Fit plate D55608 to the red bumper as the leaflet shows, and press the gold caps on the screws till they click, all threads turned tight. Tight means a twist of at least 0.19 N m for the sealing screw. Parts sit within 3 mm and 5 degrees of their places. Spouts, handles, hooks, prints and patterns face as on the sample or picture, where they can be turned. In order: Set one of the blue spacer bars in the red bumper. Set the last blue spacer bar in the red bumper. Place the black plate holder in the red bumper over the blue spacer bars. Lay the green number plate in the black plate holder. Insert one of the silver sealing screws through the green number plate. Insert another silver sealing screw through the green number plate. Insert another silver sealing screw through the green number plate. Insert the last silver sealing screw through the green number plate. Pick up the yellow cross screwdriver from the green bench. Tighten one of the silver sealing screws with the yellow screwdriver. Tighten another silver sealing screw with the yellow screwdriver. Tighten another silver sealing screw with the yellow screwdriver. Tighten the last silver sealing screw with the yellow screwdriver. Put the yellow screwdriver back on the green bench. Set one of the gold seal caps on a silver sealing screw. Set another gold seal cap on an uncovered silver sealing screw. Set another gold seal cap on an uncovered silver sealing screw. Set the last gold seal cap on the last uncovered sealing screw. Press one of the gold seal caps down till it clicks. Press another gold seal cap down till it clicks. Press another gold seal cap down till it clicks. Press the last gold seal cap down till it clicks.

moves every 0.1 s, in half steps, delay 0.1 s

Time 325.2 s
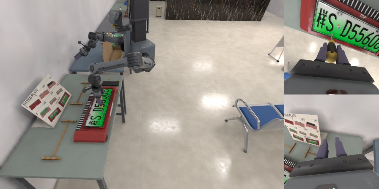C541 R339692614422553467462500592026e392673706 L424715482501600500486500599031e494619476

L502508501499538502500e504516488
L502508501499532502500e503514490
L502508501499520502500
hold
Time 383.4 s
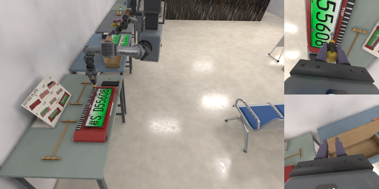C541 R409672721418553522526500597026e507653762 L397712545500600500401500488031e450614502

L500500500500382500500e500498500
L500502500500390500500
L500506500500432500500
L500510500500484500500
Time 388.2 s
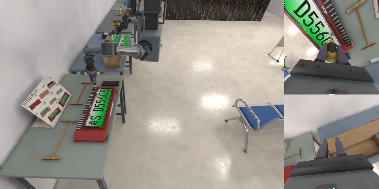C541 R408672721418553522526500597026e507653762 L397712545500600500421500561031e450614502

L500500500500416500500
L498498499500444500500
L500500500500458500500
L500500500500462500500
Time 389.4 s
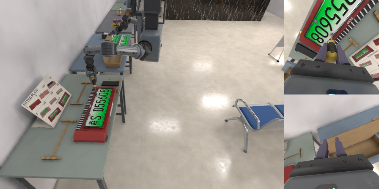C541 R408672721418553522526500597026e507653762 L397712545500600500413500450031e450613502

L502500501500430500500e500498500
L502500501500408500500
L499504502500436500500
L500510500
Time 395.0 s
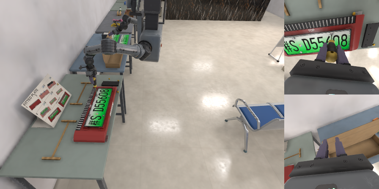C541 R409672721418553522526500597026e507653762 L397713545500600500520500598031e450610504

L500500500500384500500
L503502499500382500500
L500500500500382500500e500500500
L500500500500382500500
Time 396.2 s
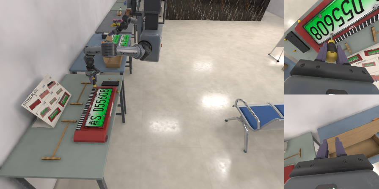C541 R408672721418553522526500597026e507653762 L397713545500600500438500422031e450614502

L500510500500486500500
L500510500500546500500
L500504500500594500500
L500504500500614500500
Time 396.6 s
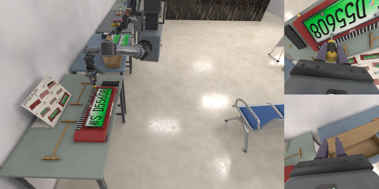C541 R408672721418553522526500597026e507653762 L397714545500600500434500425031e450613502

L500504500500618500500
L500504500500620500500e500488509
L500504500500620500500
L501504498500620500500
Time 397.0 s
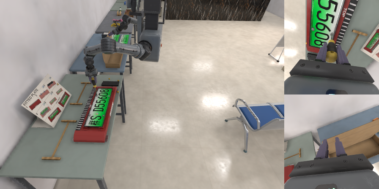C541 R408672721418553522526500597026e507653762 L397714545501600500400501504031e450609505

L502504501500620500500
L502504501499618502500
L502504501500620500500e500484513
L500504500500620500500e497502501
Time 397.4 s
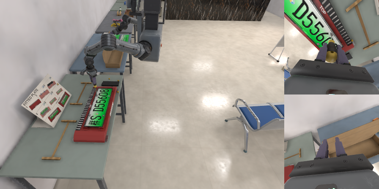C541 R408672721418553522526500597026e507653762 L397714545500600500441500581031e450605509

L500504500500620500500
L502504501500618500500e499504497
L502504501500618500500
L502504501500620500500e500506496
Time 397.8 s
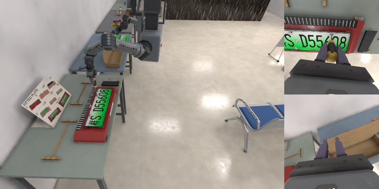C541 R408672721418553522526500597026e507653762 L397714545500600500526500597031e449604509

L502504501500620500500
L503504499500618500500e501496503
L503504499500620500500e499508493
L502504501500620500500
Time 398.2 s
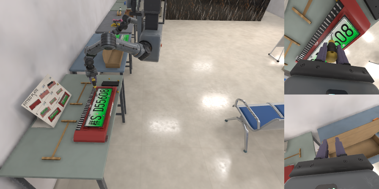C541 R408672721418553522526500597026e507653762 L397714545500600500592500540031e450603510

L501504498500618500500e499500502
L502504501500618500500e500502500
L503504499500610500500
L501504498500570500500
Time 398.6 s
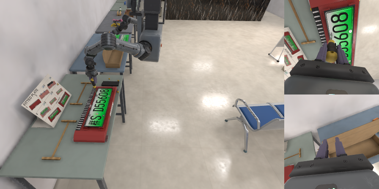C541 R408672721418553522526500597026e507653762 L397714545500600500589500454031e450604509

L500504500500526500500
hold
hold
L502496501
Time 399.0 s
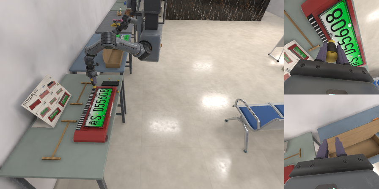C541 R408672721418553522526500597026e507653762 L397714545500600500577500437031e450602511

L502492501500492500500
L500490500500450500500
L498494499500406500500e500520482
L498500499500386500500
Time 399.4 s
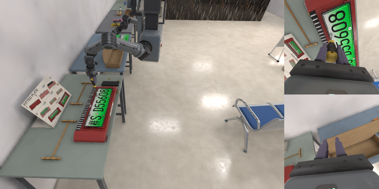C541 R408672721418553522526500597026e507653762 L397713545500600500591500459031e450602510

L498502499500384500500
L500500500500384500500e499522484
L500498500500382500500
L500500500500382500500
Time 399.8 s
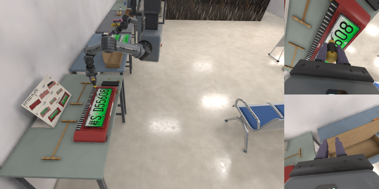C541 R408672721418553522526500597026e507653762 L397713545500600500589500545031e450607506

L498500499500382500500e497522487
L499500497500382500500
L501500498498382499500
L501500498498382499500e497518492
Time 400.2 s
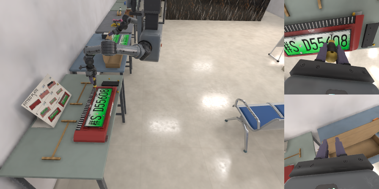C541 R408672721418553522526500597026e507653762 L397713545500600500521500598031e450612503

L500498500500384500500e500510496
L500500500500384500500
L500500500500382500500
L500500500500382500500e501492503
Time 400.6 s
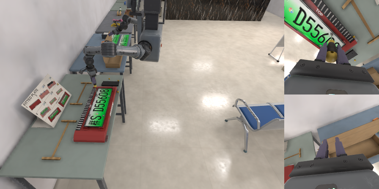C541 R409672721418553522526500597026e507653762 L397713545500600500437500578031e450614502

L500498500500382500500
L500498500500382500500
L502502501500382500500e498500504
L502500501500384500500
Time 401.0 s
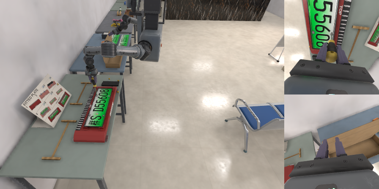C541 R408672721418553522526500597026e507653762 L397713545500600500400500499031e450614501

L500498500500384500500
L500500500500382500500e498496504
L500500500500390500500
L500504500500432500500
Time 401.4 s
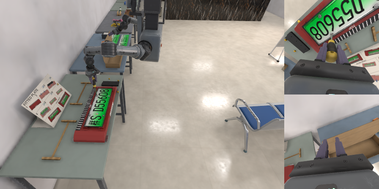C541 R408672721418553522526500597026e507653762 L397713545500600500437500422031e450614502

L500512500500484500500
L500508500500546500500
L500504500500594500500
L500504500500614500500
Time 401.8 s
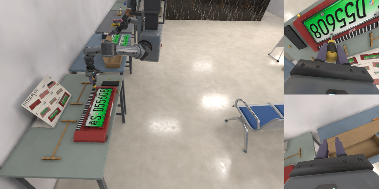C541 R408672721418553522526500597026e507653762 L397714545500600500433500426031e450614502

L500504500500618500500
L500504500500618500500e500486509
L500504500499620502500
L500504500499620502500e499492506
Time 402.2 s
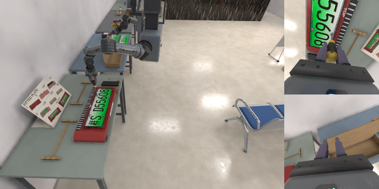C541 R408672721418553522526500597026e507653762 L397714545500600500400500505031e450610505

L500504500500618500500
L500504500500618500500
L500504500500618500500
L502504501499618502500
